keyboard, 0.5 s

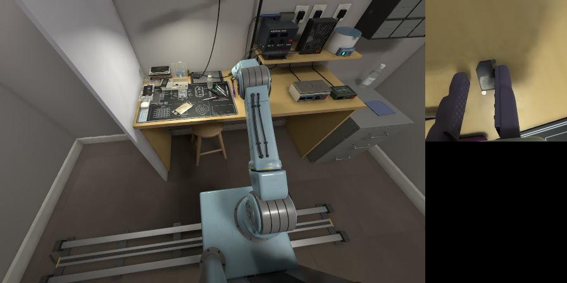R 219 595 725, 34 94 -5, -15 0 -99, 27. Base. Camera 612, 0 83 56, 100 0 0

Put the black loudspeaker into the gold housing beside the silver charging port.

> f1 w2 x12
